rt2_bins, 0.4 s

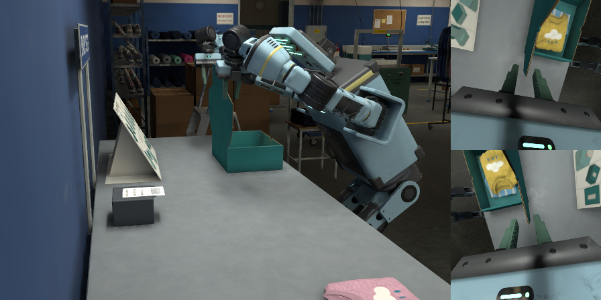R 583 -205 301, -1 37 -93, 100 1 0, 30. L 588 209 299, 0 -37 -93, -100 0 1, 29. Base. Camera 965 1810 515, -21 -95 -24, -98 22 0

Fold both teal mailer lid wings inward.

0 129 134 114 128 128 128 185 126 123 113 128 128 128 188 128 128 128
